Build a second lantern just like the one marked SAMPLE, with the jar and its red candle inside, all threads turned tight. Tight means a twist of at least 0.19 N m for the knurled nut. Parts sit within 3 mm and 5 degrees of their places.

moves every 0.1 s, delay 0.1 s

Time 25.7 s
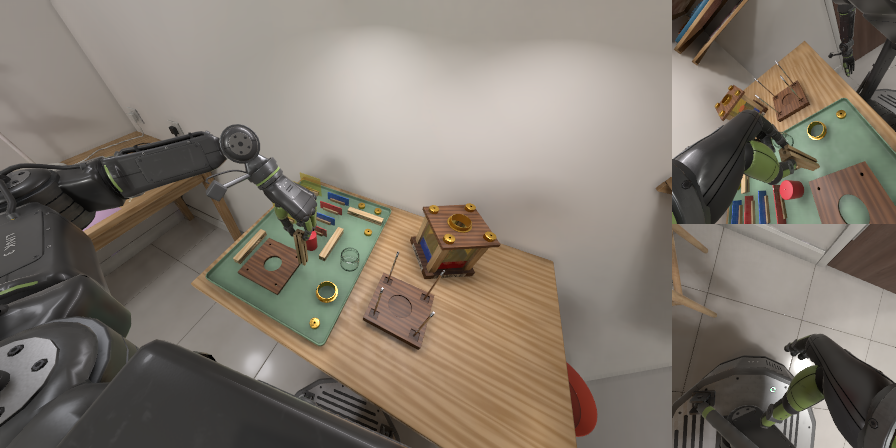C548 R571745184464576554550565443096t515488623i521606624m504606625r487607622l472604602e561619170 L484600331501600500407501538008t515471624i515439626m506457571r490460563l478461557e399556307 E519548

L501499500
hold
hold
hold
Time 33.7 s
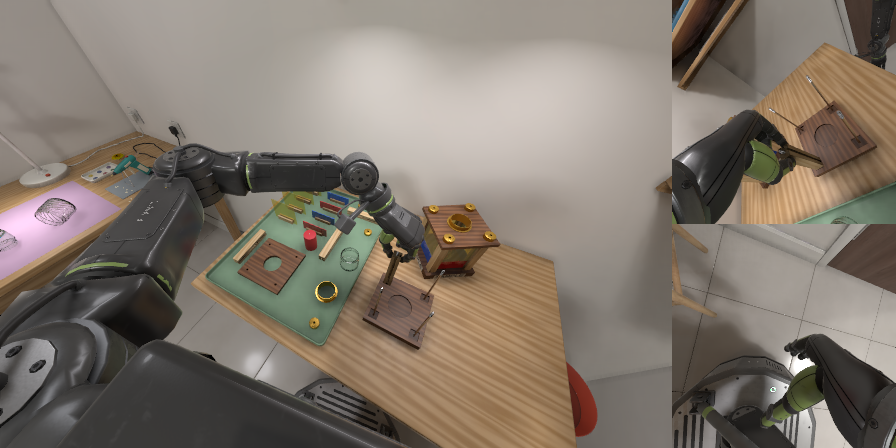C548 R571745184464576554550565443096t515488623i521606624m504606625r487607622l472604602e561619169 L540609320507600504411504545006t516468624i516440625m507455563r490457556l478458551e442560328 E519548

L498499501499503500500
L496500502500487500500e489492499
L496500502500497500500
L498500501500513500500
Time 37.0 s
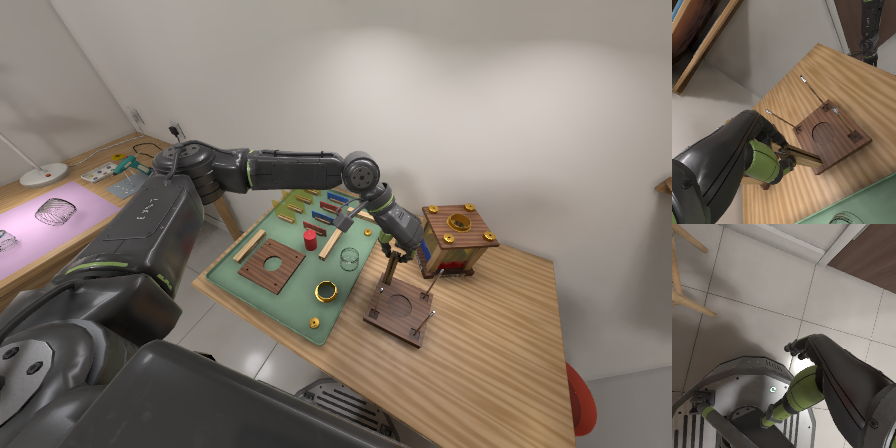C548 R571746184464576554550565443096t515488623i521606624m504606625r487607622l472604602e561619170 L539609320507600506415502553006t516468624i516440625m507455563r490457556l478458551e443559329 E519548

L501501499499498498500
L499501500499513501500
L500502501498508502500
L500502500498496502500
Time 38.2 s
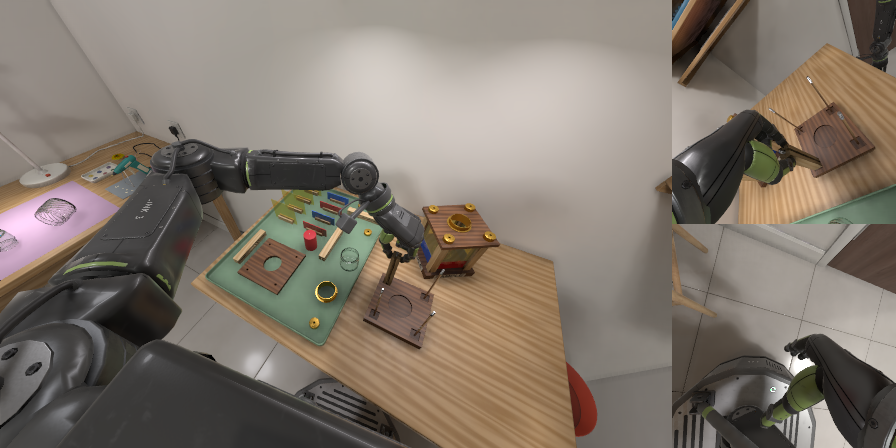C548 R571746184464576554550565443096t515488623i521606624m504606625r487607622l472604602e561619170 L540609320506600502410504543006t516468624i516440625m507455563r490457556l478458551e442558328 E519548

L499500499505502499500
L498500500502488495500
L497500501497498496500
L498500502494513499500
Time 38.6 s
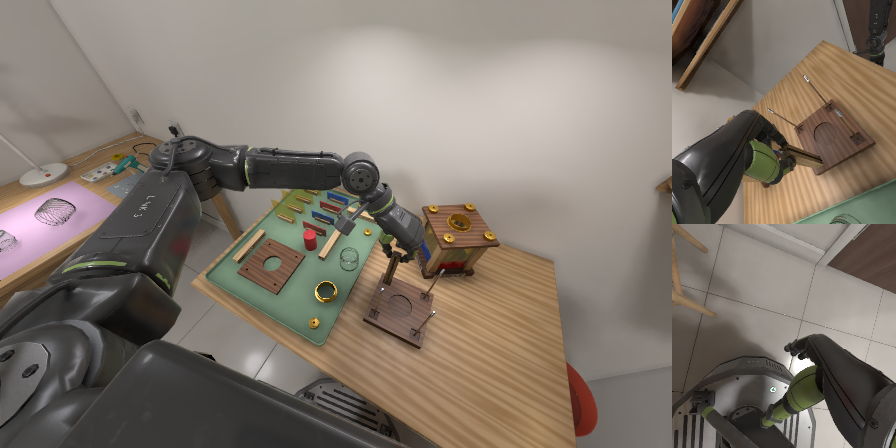C548 R571746184464576554550565443096t515488623i521606624m504606625r487607622l472604602e561619169 L540609320507600507410504544006t516468624i516440625m507455563r490457556l478458551e441557328 E519548

L501500501496503502500
L503500499500487505500e502486501
L502500498504497503500
L500501498505512499500
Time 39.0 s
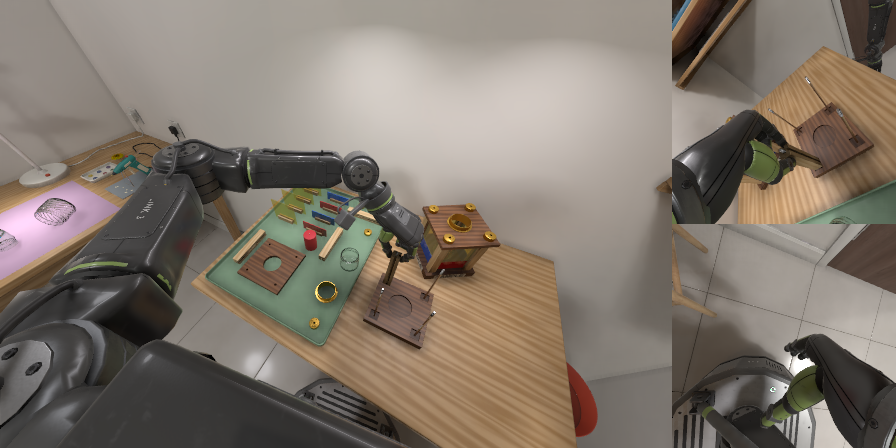C548 R571745184464576554551565443096t515488623i521606624m504606625r487607622l472604602e561619169 L540609320505600502410504544006t516468624i516440625m507455563r490457556l478458551e443557328 E519548

L498501499503503496500
L497501500499488495500
L498501501496498498500
L500502501495513502500e512506502
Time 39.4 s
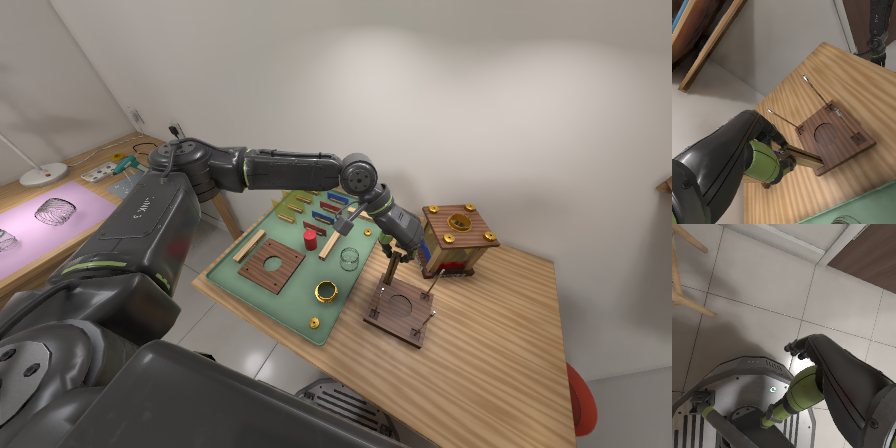C548 R571746184464576554550565443096t515488623i521606624m504606625r487607622l472604602e561619169 L540609320509599506411505544006t516468624i516440625m507455563r490457556l478458551e441557328 E519548

L501502501498508503500
L501502500502496501500
L500502499502493500500
hold
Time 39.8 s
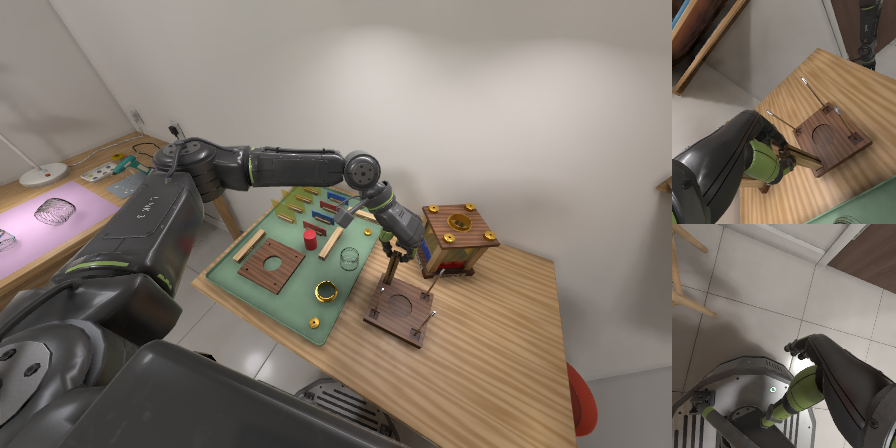C548 R571745184464576554550565443096t515488623i521606624m504606625r487607622l472604602e561619169 L540608320507600503414505550006t516468624i516440625m507455563r490457556l478458551e443557329 E519548

hold
hold
L498500502499494502500
L498498502498491503500
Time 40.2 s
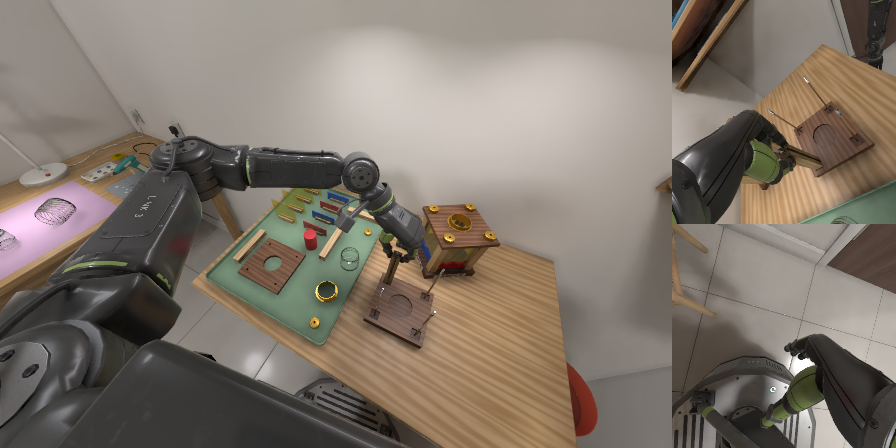C548 R571745184464576554550565443096t515488623i521606624m504606625r487607622l472604602e561619169 L540609320507600504412504548006t516468624i516440625m507455563r490457556l478458551e443557329 E519548

L498499502499503502500
L499499500500515500500
L501499499501503497500
L503500498501487495500e490494498
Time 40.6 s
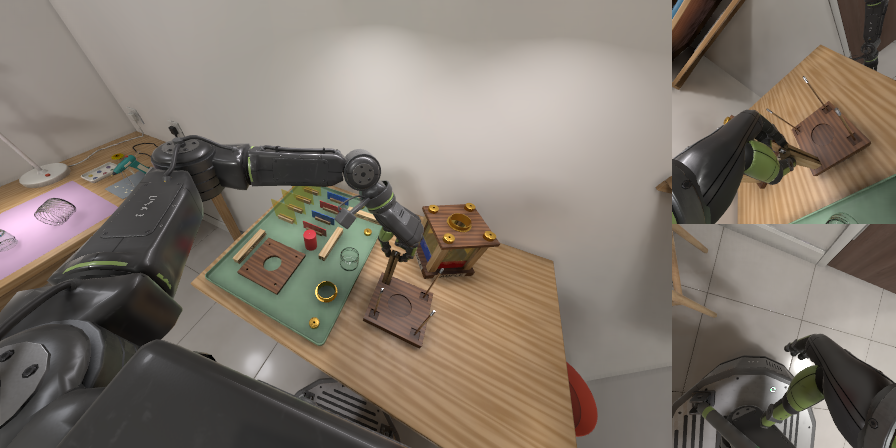C548 R571745184464576554550565443096t515488623i521606624m504606625r487607622l472604602e561619169 L539608320504600502414503551006t516468624i516440625m507455563r490457556l478458551e444557329 E519548

L502499498501497496500
L500499498502512498500
L499500500503502500500
L497501502503487503500
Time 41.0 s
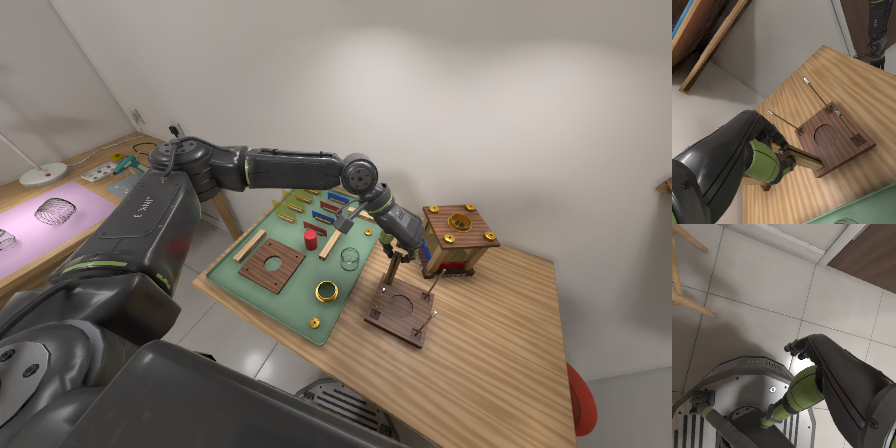C548 R571745184464576554550565443096t515488623i521606624m504606625r487607622l472604602e561619169 L540608320509599505414506551006t516468624i516440625m507455563r490457556l478458551e443557329 E519548

L496500502501497503500
L498500501498513501500
L502500500496503499500e503503500
L504500499495488498500
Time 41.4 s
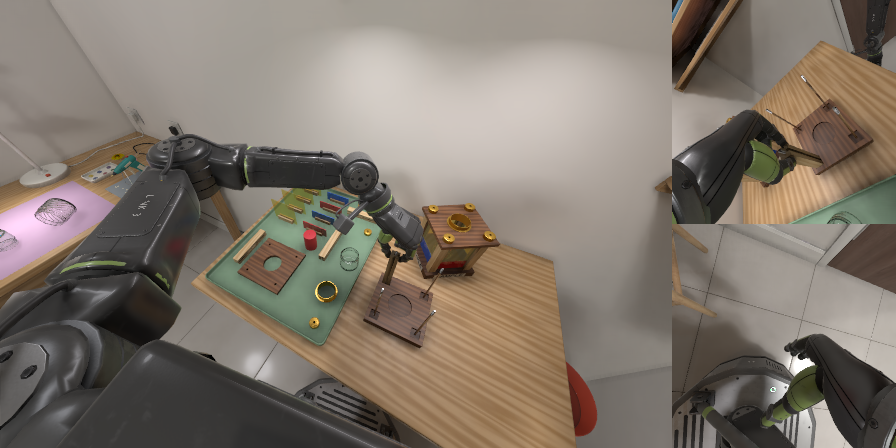C548 R571746185464576554550565443096t515488623i521606624m504606625r487607622l472604602e561619170 L539609320506600506414503551006t516468624i516440625m507455563r490457556l478458551e443557329 E519548

L501499499496498500500
L498500500498513502500
L499500500501508501500
L500501500503495499500
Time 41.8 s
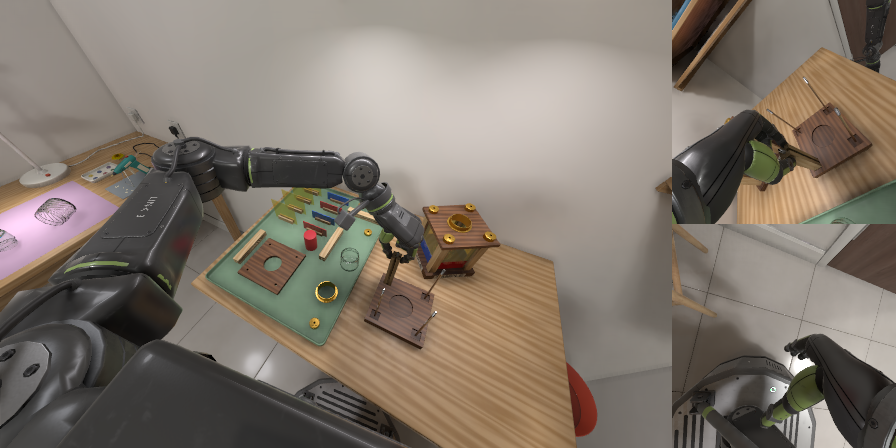C548 R571746184464576554550565443096t515488623i521606624m504606625r487607622l472604602e561619170 L540609320506600501414505551006t516468624i516440625m507455563r490457556l478458551e444558329 E519548

L499500500
hold
L499499500500499500500
hold
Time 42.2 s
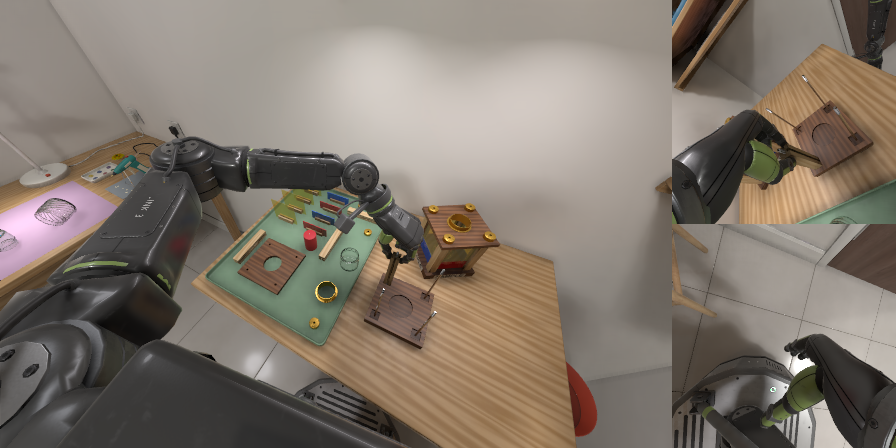C548 R571746184464576554550565443096t515488623i521606624m504606625r487607622l472604602e561619170 L540610320507600504412504548006t516468624i516440625m507455563r490457556l478458551e443557329 E519548

hold
L500500500
L499501500t503475490i504525489
Lt501491497i501509497
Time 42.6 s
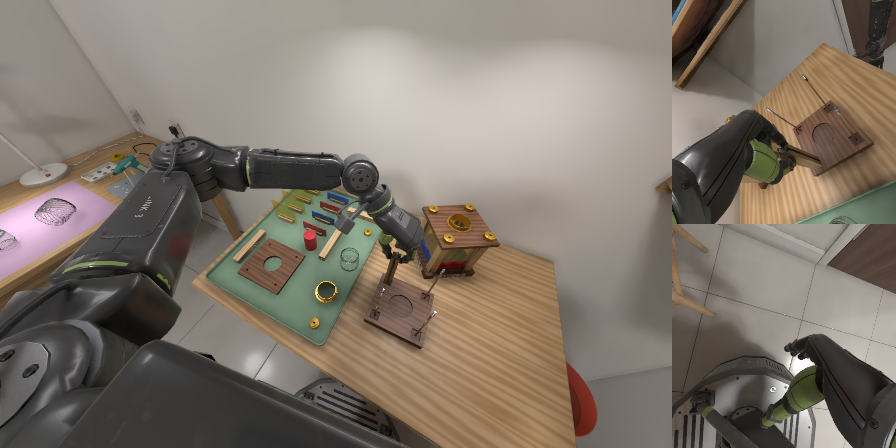C548 R571746184464576554550565443096t515488623i521606624m504606625r487607622l472604602e561619170 L540610320507600504412504547006t516468624i516440625m507455563r490457556l478458551e442557329 E519548

Lt500501500i499499500
Lt500503500i499497500
L500500500t500505500i500496500
Lt500507500i500492500m500502503r500500503l501501504
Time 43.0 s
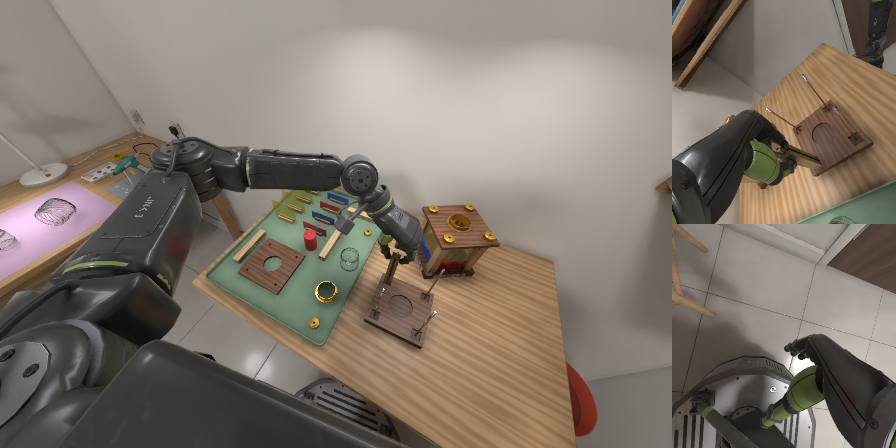C548 R571746184464576554550565443096t515488623i521606624m504606625r487607622l472604602e561619170 L540610320507600504412504547010t516471624i516437625m507455563r490457556l478458551e442557329 E519548

Lt499505501i499493500m500501504r500501504l500501503
Li499496500m500501508r500502507l501502506
Lt499500500m500501507r500501504l500501503
Lm500500506r500500504
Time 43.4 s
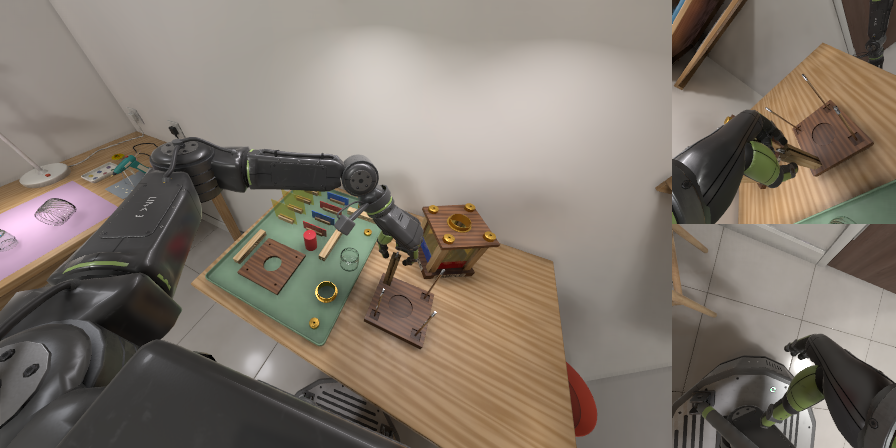C548 R571746184464576554550565443096t515488623i521606624m504606625r487607622l472604602e561619170 L540610320507600504412504547018t515477625i515430625m507456569r490459561l478460555e442557329 E519548

Lt500499500m500500503r500500502l500500502
Lm499500502r500500502
Lr500500502
L499497500l501500502
L499489500r500501501
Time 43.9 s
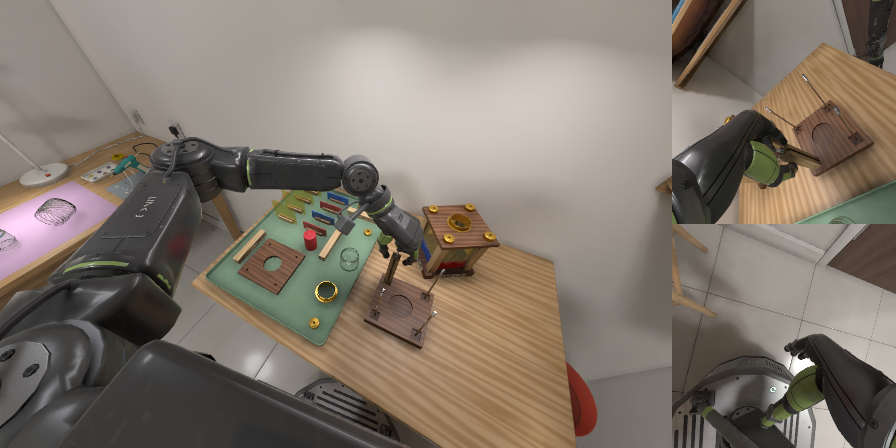C548 R571746184464576554550565443096t515488623i521606624m504606625r487607622l472604602e561619170 L540610320507600504412504547017t515476624i515430625m506457573r490459565l478461558e442557329 E519548

L498480501t500501500i500499500r500501501e498487500
L492473506
L483472512500500501500
L471482520499500501500
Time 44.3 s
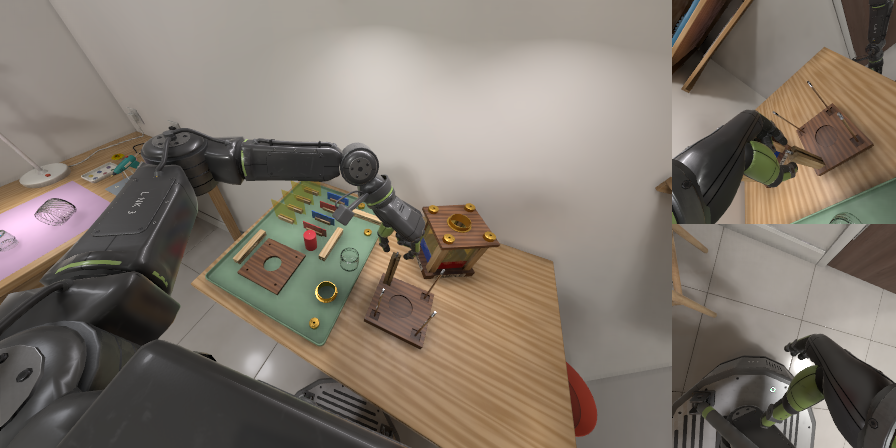C548 R571746184464576554550565443096t515488623i521606624m504606625r487607622l472604602e561619170 L538603321507600504412504547018t515476625i515430625m506457574r490460566l479461560e441553328 E519548

L462494525499500502500
L459507525499500502500e472504492
L460517522499500502500e473507491
L461524519498500502500e475511490
